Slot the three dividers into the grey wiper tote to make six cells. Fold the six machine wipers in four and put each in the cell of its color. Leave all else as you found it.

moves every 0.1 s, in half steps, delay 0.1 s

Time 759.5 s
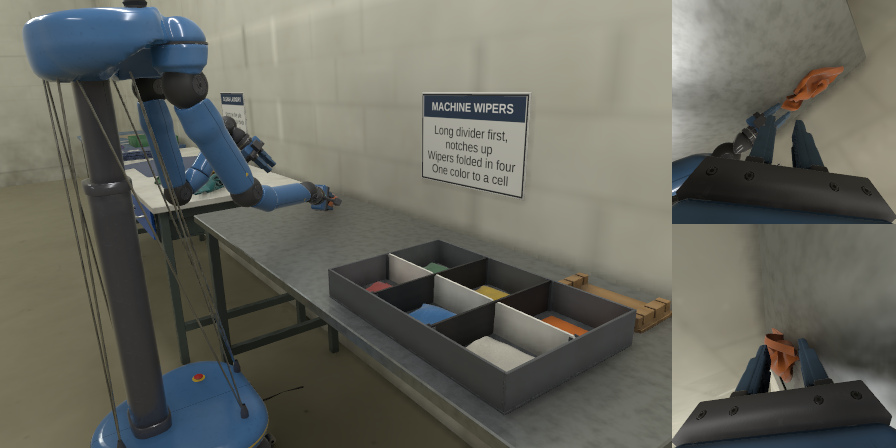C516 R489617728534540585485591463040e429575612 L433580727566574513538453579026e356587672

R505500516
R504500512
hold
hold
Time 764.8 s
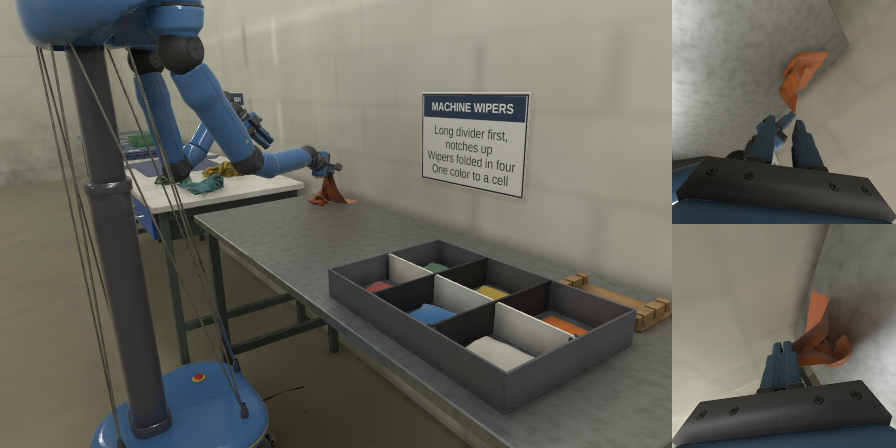C516 R491584732534541585485591462002e430549614 L433554727566574513538453579026e357564674

R500460500e500460500 L500462500e497460497
R500460500e500460500 L500460500e499460498
R500460500e500460500 L500460500e499460498
R500464500e500460500 L500464500e496460495
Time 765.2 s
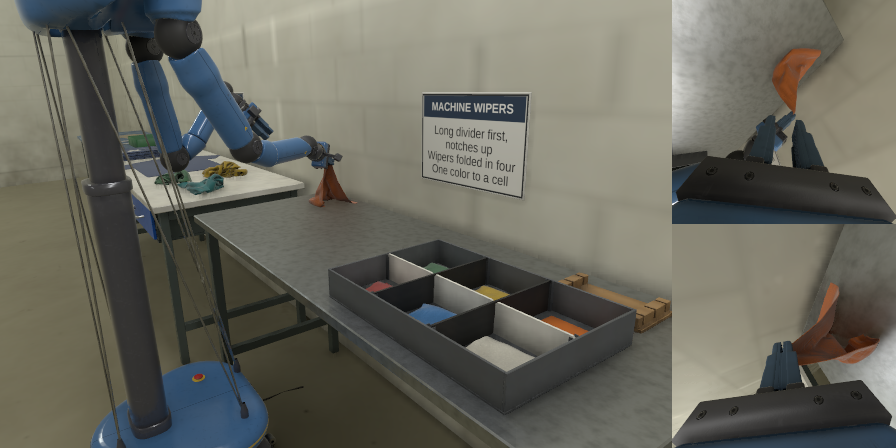C516 R491575732534541585485591462002e430540614 L433546727566574513538453579026e356555673

R499474498e500460500 L499474498e492462491
R499486498e500478500 L499486498e494478492
hold
hold
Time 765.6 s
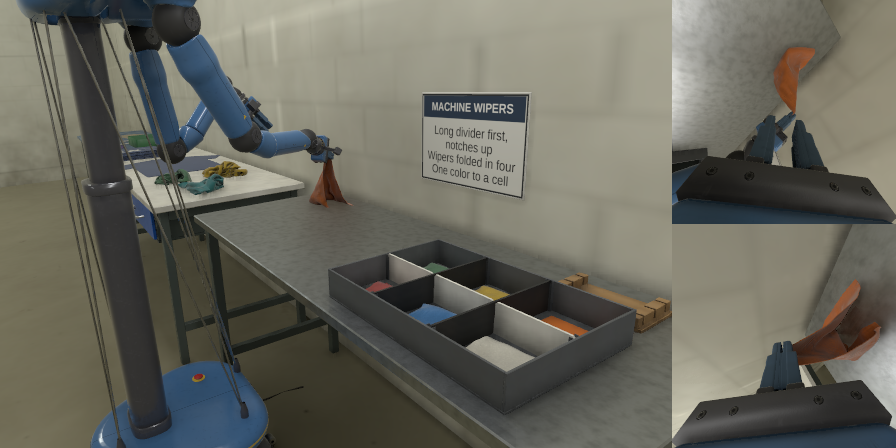C516 R491572732534541585485591462002e430535615 L433542726565575513538453579026e355550672

hold
hold
hold
hold
R498492494500502497500 L499500498497498497500
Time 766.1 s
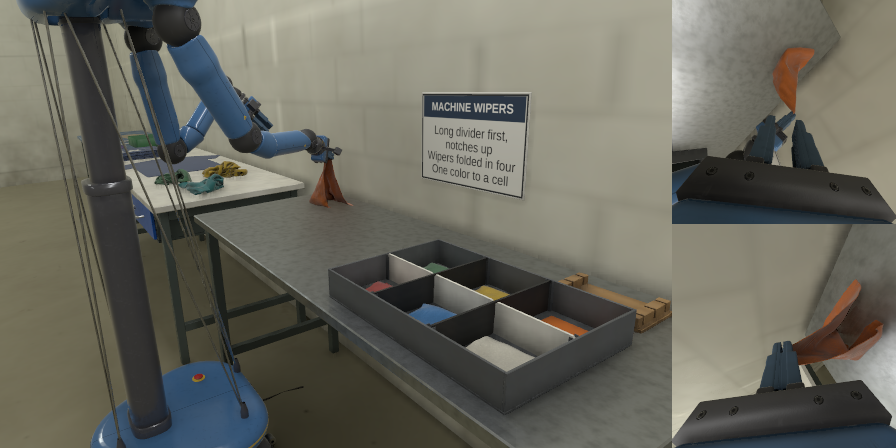C516 R491572732534541585485591462002e430535615 L433542727566574513538453579026e356550672

R497484490497502497500 L499504496495498497500
R495474484496502495500 L499508493492498496500
R494468477495504494500 L500510490491498495500
R492460468494504492500 L497512487489496493500
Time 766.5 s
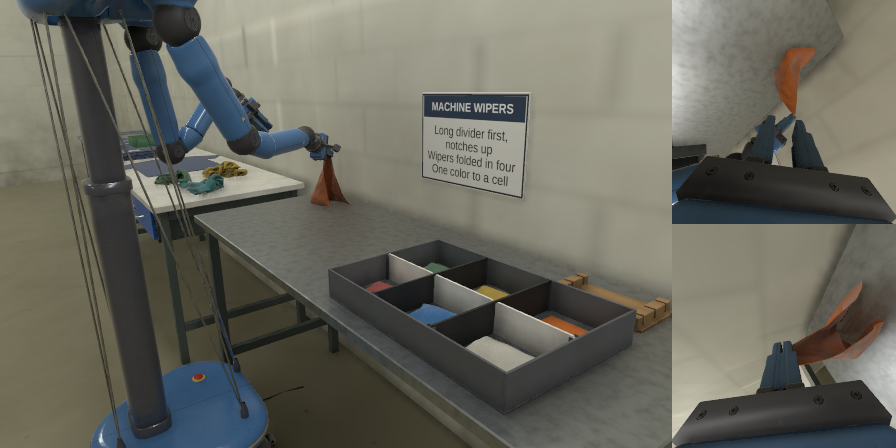C516 R490568729536542583488591460002e427538611 L433543726567573510536456582026e354550671

R491452464491504489500 L499514486485496491500
R490450462491506489500 L499514486484496490500
R488450463491506489500 L499514486485496491500
R490452462491506489500 L499516486484496493500
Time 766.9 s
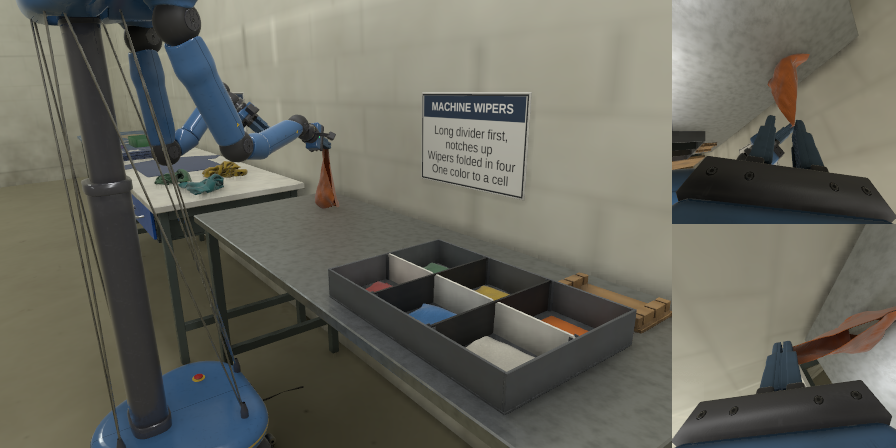C516 R488558721543544579492589455002e423542605 L433547723572569505531463588026e350551667

R493456459493504488500 L500518484484496493500
R492462455493504488500 L503522485485496491500
R492468449490506488500 L506524482487496490500
R494472445490506488500 L508526481488496492500
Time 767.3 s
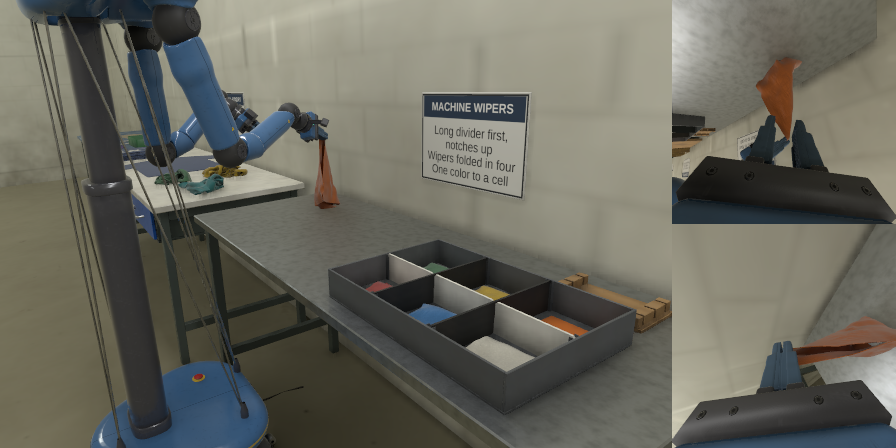C516 R486548711550544574499586449002e419545600 L434551719576565499526472592026e347551662

R493474444490506488500 L506528479487498493500
R493476441490506488500 L508526481487498493500
R492476442490506488500 L508528481487496493500
R493476444491506489500 L509528480485496491500
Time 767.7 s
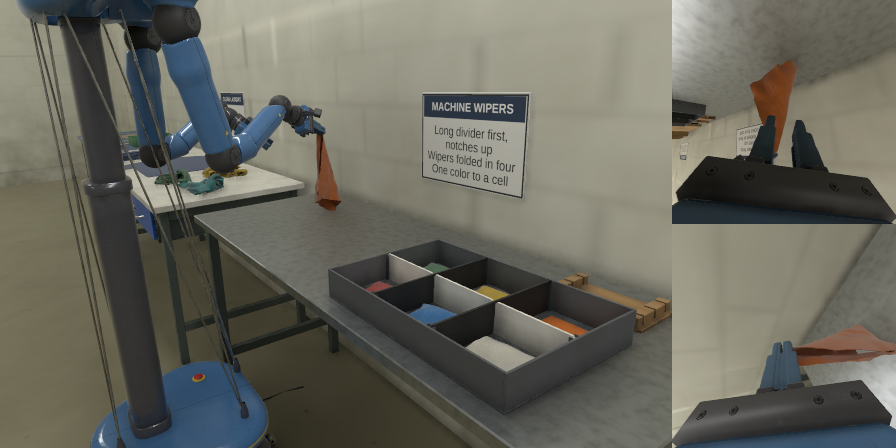C516 R485543700556545569504582444002e416547594 L435557715579561495523479595026e345550659

R493476441491506489500 L509528480485496491500
R493476441490506488500 L508528481487496493500
R493476441490506488500 L508528481487496493500
R493476441490506488500 L508528481487498493500
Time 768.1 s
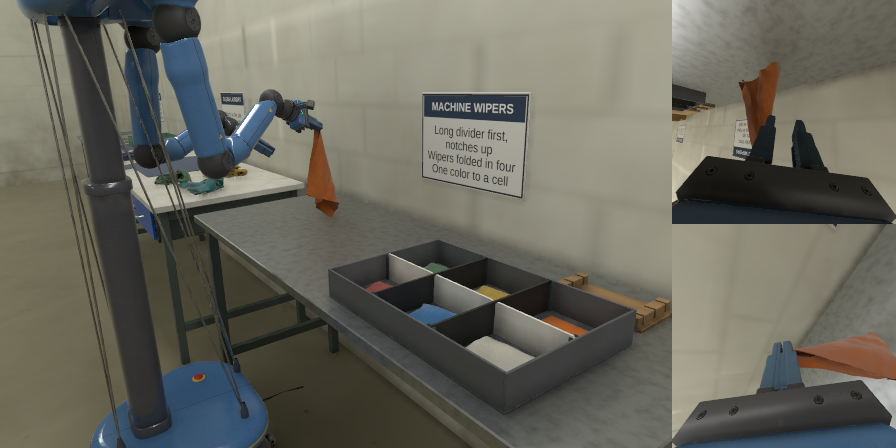C516 R483538687563544563508578438002e412549587 L437563711583555491519488598026e341550655

R493476444490506488500 L509528482488498492500
R494478451491506489500 L507524484489496493500
R496482460494504492500 L504520486491496495500
R496488470495502494500 L504514492493498495500
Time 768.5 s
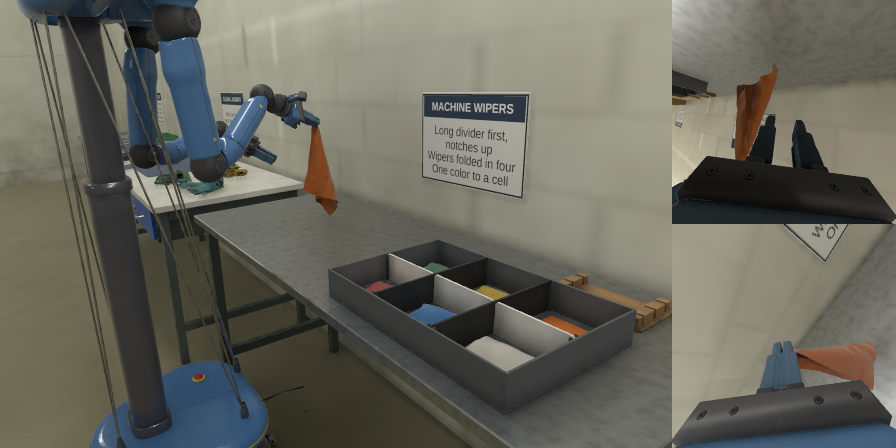C516 R482532674570543557512572431002e408550580 L439570707586549488515497599026e339549651

R498490478496502495500 L503510495495500497500
R500494490 L502504496
hold
R500500500 L500500500
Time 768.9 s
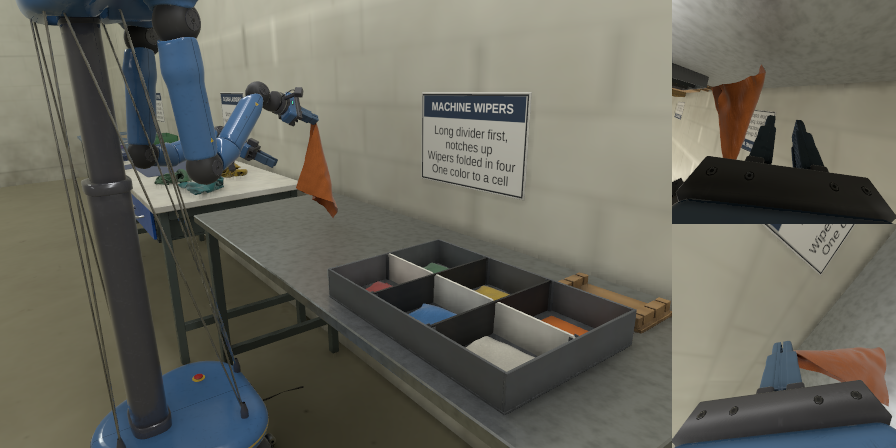C516 R481531670572542555513570430002e408550579 L440572706588546487515500599026e338549651

hold
hold
hold
hold
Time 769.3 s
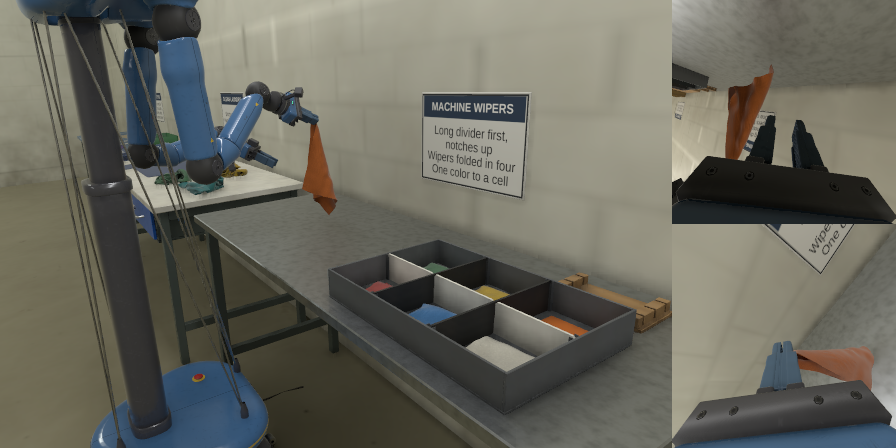C516 R481531670572542555513570430002e408550578 L440572706587547487515500599026e338549651

hold
hold
hold
hold
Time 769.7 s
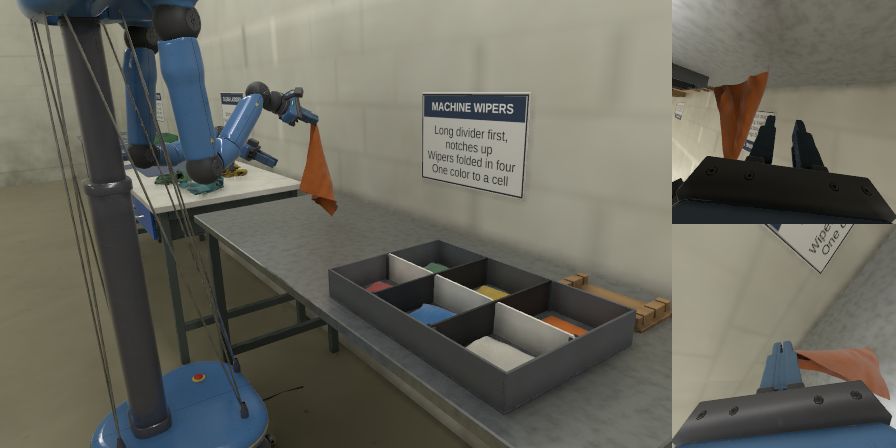C516 R481531670572542555513570430002e408550578 L440572706587547487515500599026e338549651

hold
hold
hold
hold
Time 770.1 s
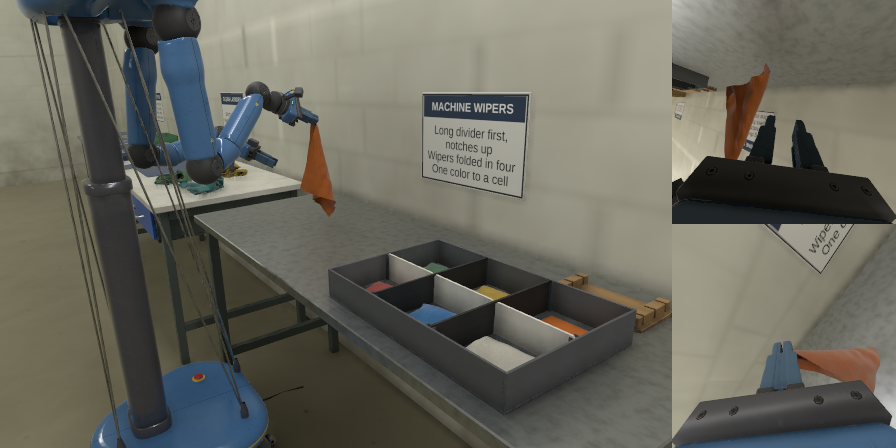C516 R481531670572542555513570430002e408550579 L440572706587547487515500599026e338549651

hold
hold
hold
hold
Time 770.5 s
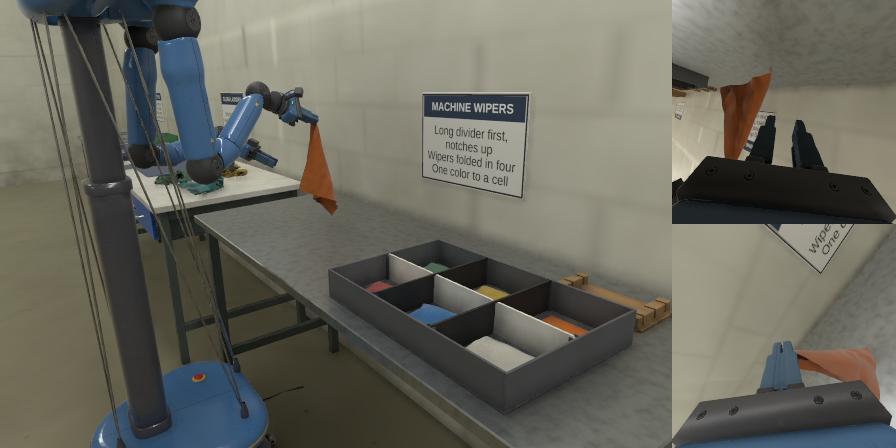C516 R481531670572542555513570430002e408550579 L440572706587547487515500599026e338549651

hold
hold
hold
hold
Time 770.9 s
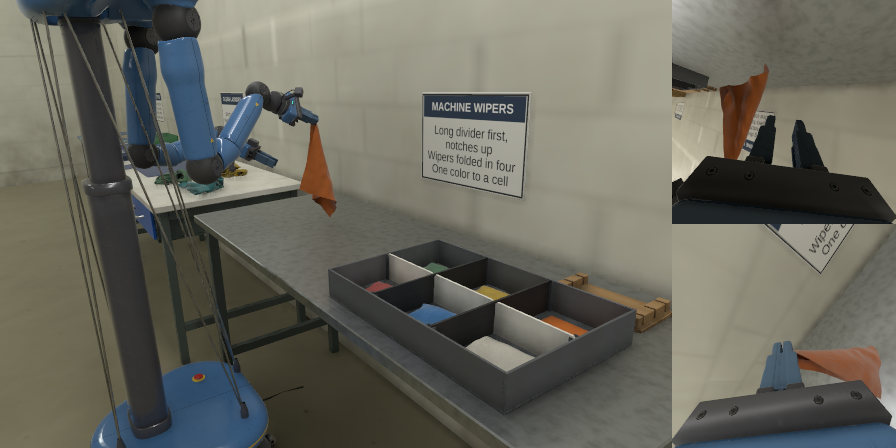C516 R481531670572542555513570430002e408550579 L440572706587547487515500599026e338549651

hold
hold
hold
hold
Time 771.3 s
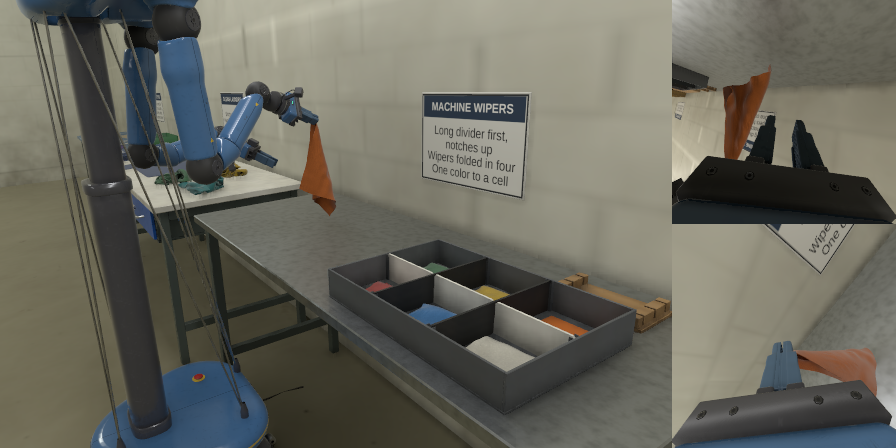C516 R481531670572542555513570430002e408550579 L440572706587547487515500599026e338549651

hold
hold
hold
hold
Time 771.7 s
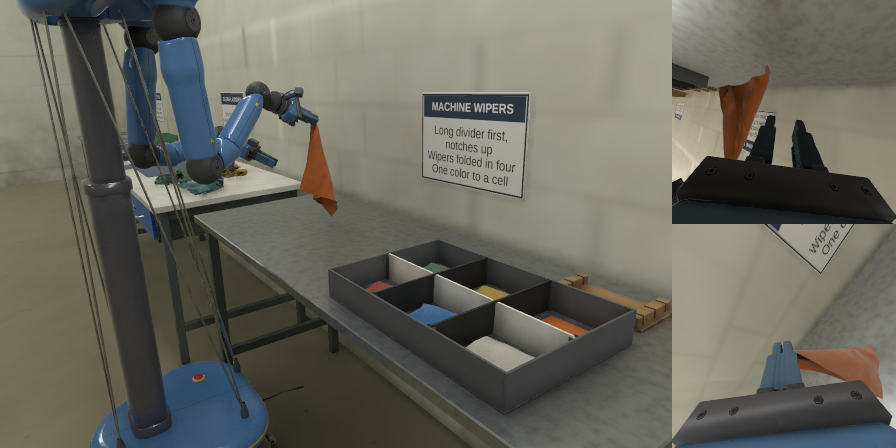C516 R481531670572542555513570430002e408550579 L440572706587547487515500599026e338549651

hold
hold
hold
hold
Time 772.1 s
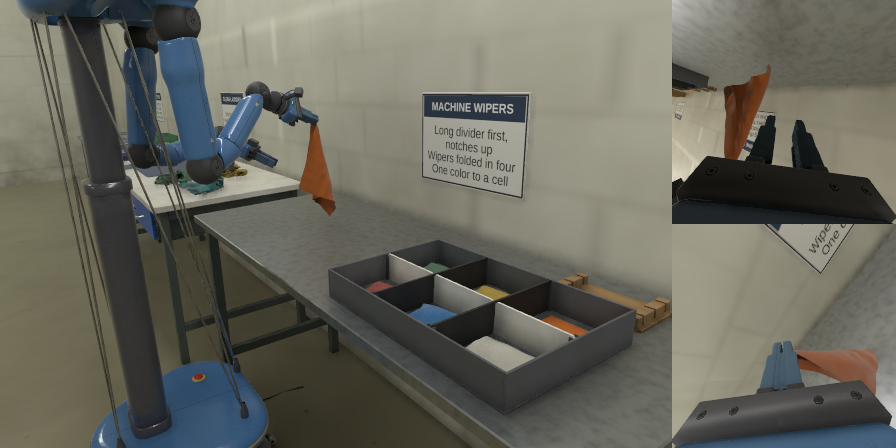C516 R481531670572542555513570430002e408550579 L440572706587547487515500599026e338549651

hold
hold
hold
hold
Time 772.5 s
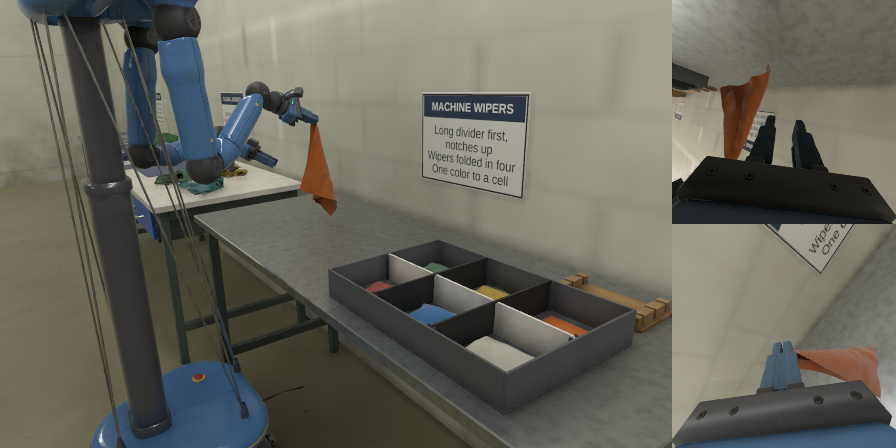C516 R481531670572542555513570430002e408550579 L440572706587547487515500599026e338549651

hold
L500500490500498500500
L500502482500496500500
L500502472500494500500
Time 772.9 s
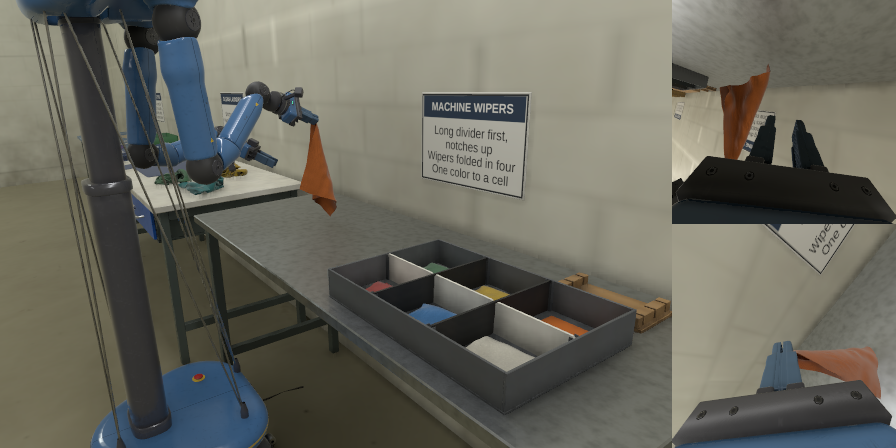C516 R481531670572542555513570430002e408550579 L440572704588547487514500599026e337549650

L501502460500494497500
L501504450500492497500
L501506445500490497500
L503506441500488497500
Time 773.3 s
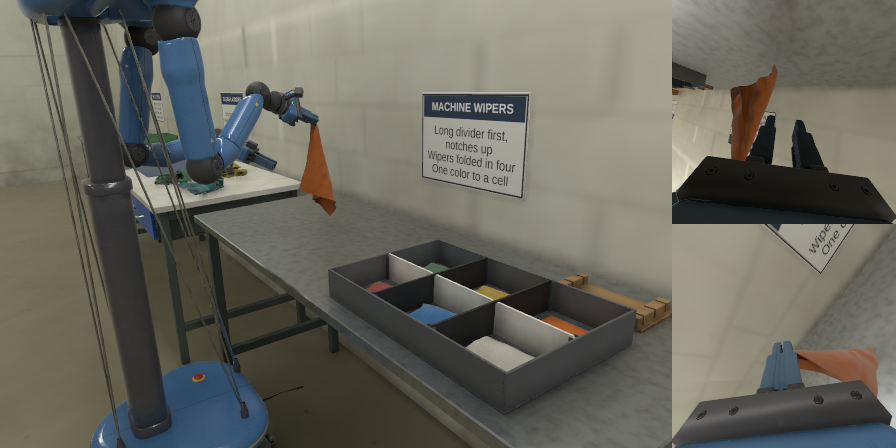C516 R481531670572542555513570430002e408550579 L440573695589546493508500600026e327546645

L505508439499488498500
L507508442499490498500
L511508444500490497500
L515506449500490497500
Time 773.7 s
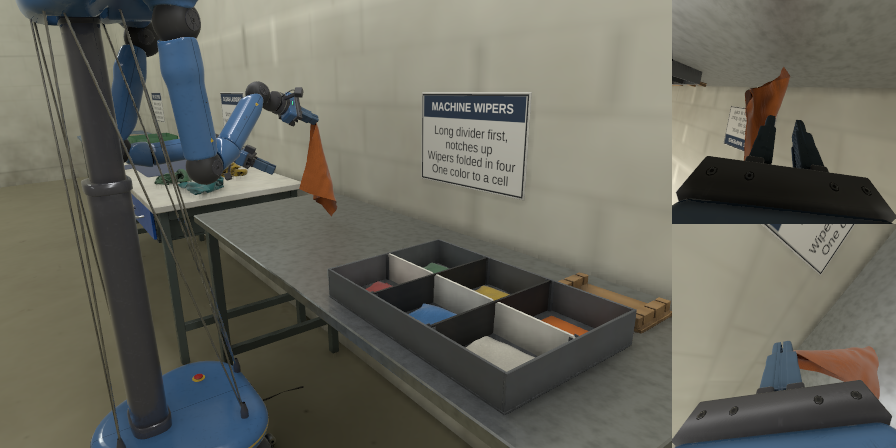C516 R481531670572542555513570430002e408550579 L441575682590544500500500600026e315543650

L517506451500490497500
L521506452500490497500
L522506454500490497500
L522506457499490498500
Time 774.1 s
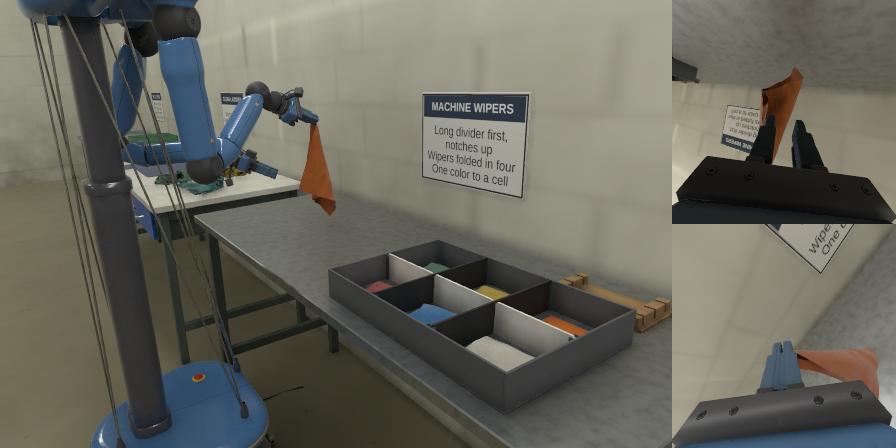C516 R481531670572542555513570430002e408550579 L446576671590542507492499600026e314544663

L520506461499490498500
L518504468500490497500
L514502476
L509500485499496498500
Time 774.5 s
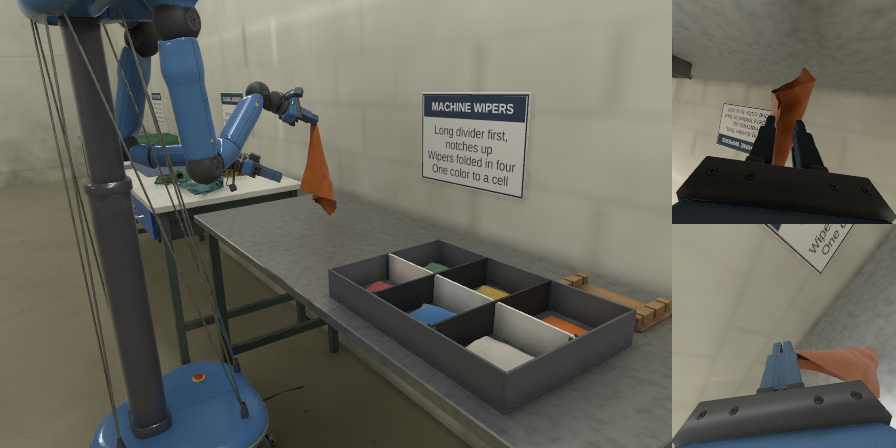C516 R481531670572542555513570430002e408550579 L450577663590541514485500599026e319546669

L502502493
hold
hold
hold
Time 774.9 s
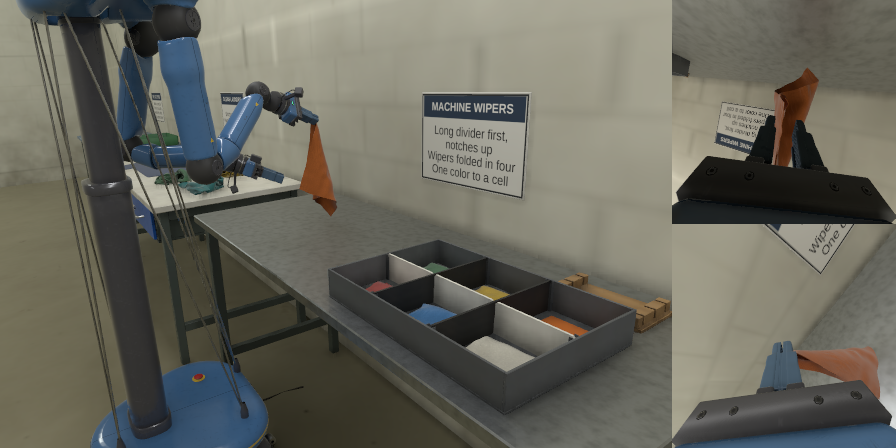C516 R481531670572542555513570430002e408550579 L450578661590541514484500599026e320546670

hold
hold
L500498500
hold
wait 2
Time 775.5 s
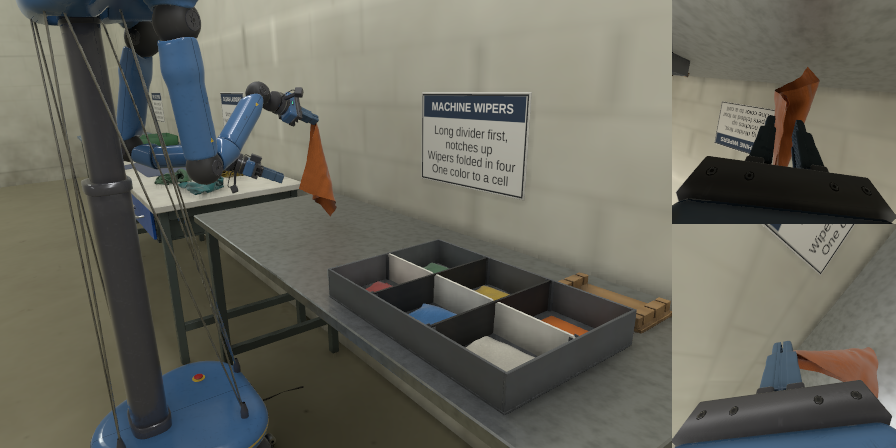C516 R481531670572542555513570430002e408550579 L450577661590541514484500599026e320546670

hold
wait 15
L503500503
L504502505500502500500
L507504505502506499500
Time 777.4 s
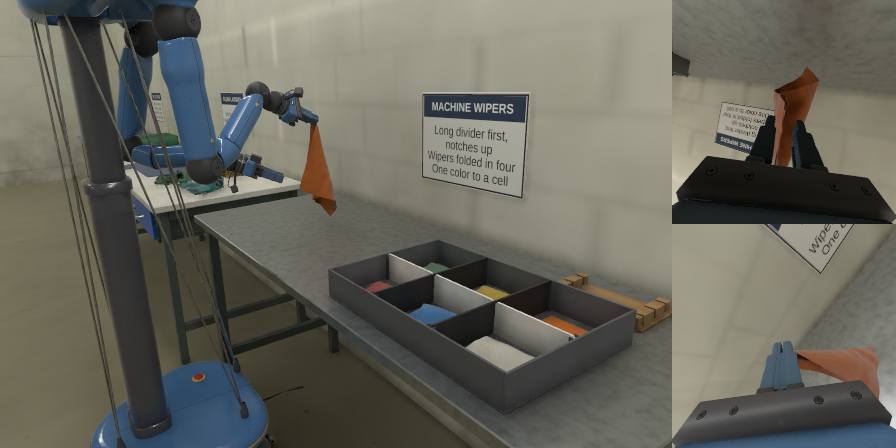C516 R481531670572542555513570430002e408550579 L451577662590541514484500599026e320546669

L509504508502508499500
L512506511499510498500
L513508513499510498500
L514506514500510497500
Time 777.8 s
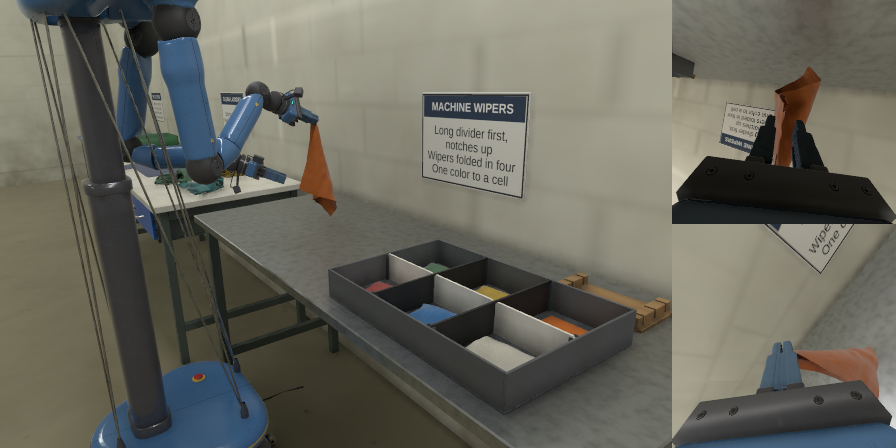C516 R481531670572542555513570430002e408550579 L453579664591540508491500600026e320546666

L514506514500510497500
L514508514500510497500
L514506514500510497500
L514506514502510499500
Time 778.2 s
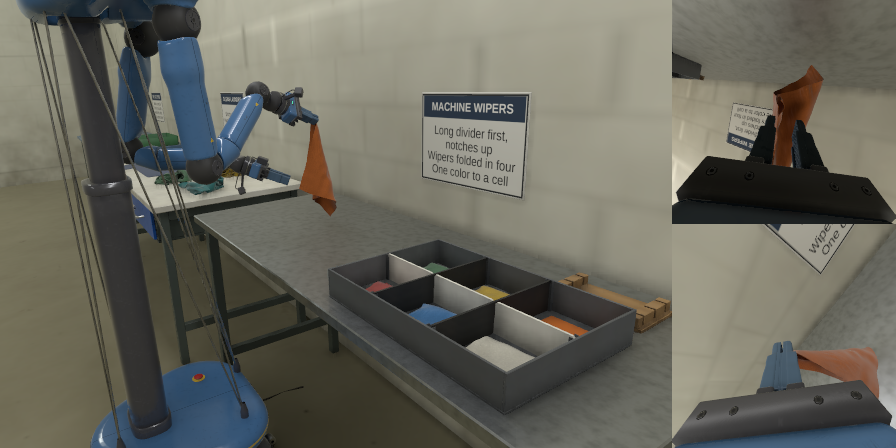C516 R481531670572542555513570430002e408550579 L456580666592538502497500600026e322547663

L514506514500512497500
L513508513500512497500
L514506514500510497500
L513506513500510497500
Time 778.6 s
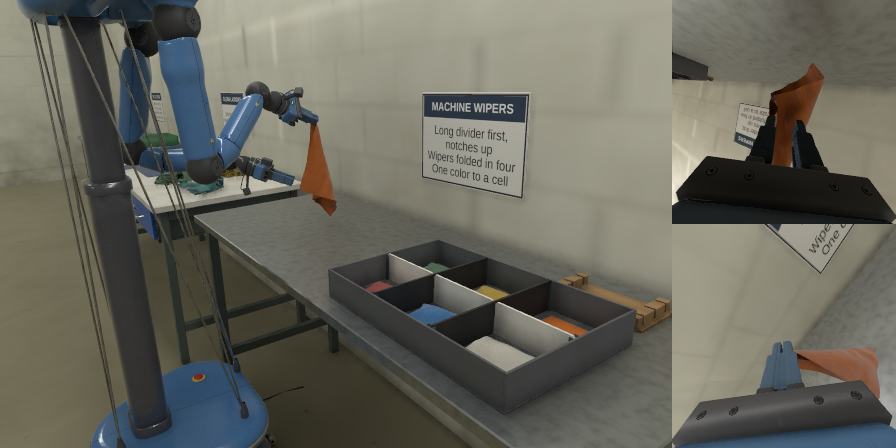C516 R481531670572542555513570430002e408550579 L459582670593536495506500600026e326548660

L514504511500510497500
L516506507502508499500
L518506503
L520508499500502500500
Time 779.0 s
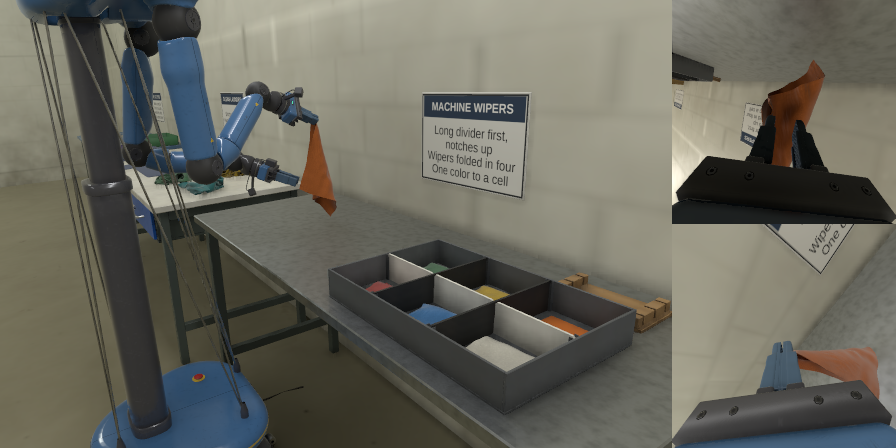C516 R481531670572542555513570430002e408550579 L463584672593535488513499599026e333549659

L520508496
L519506495
L516504492
L509504485
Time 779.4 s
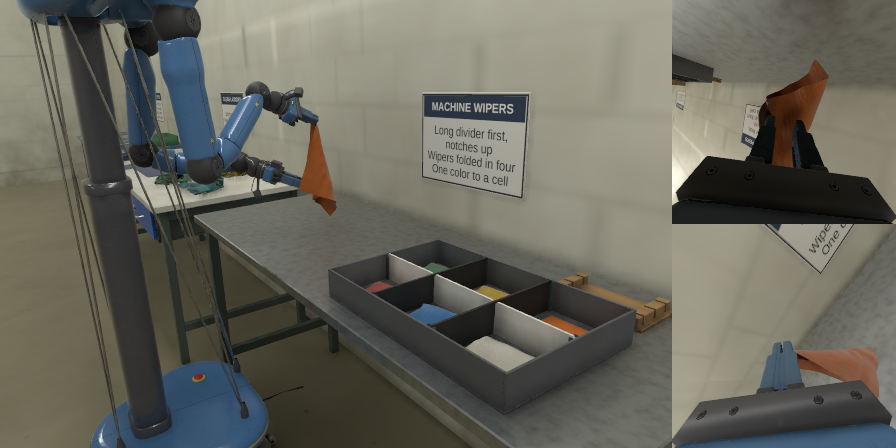C516 R481531670572542555513570430002e408550579 L467585671593534487514500599026e337550661

L503502482
L499500483
L497500484
L498500488
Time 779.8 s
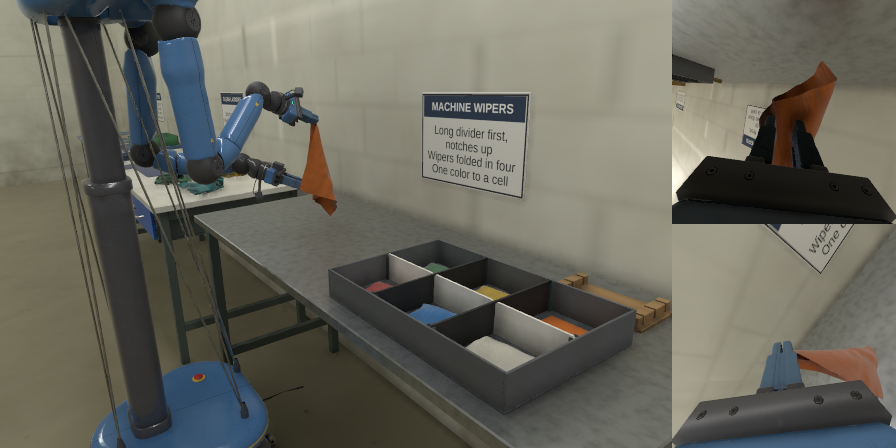C516 R481531670572542555513570430002e408550579 L468586668593535487514500599026e336550661

L501500492
L501500494
hold
hold
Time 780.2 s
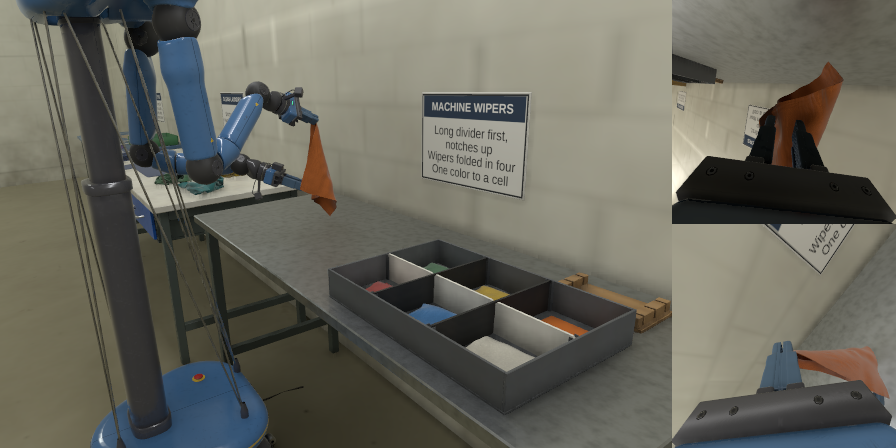C516 R481531670572542555513570430002e408550579 L468586666593535487514500599026e336550662

hold
L498498504
L498498507
L496498508
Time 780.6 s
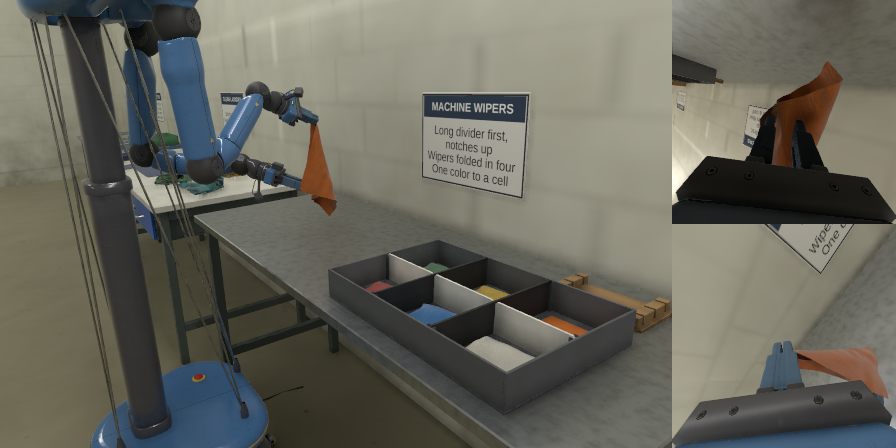C516 R481531670572542555513570430002e408550579 L468586667593535487514499599026e336550662

L495496509
L492494512
L489494512
L485494507
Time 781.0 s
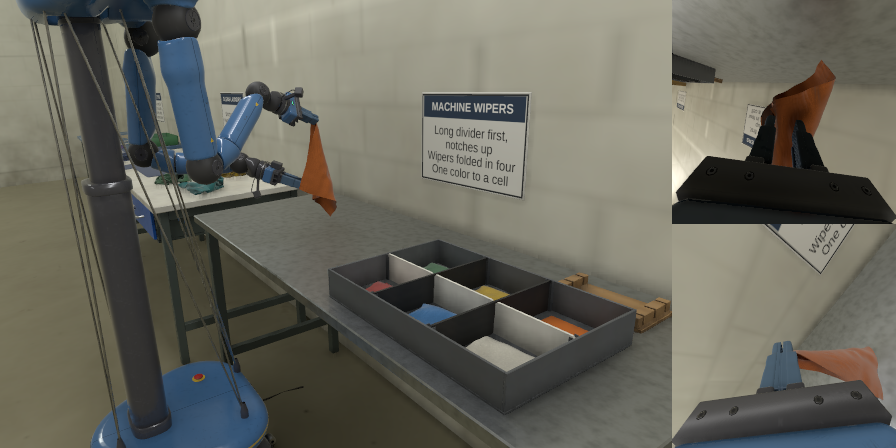C516 R481531670572542555513570430002e408550579 L466585669593535487514500599026e335550661

L483492504
L484490500499498498500
L488492494496498498500
L493496488490498498500
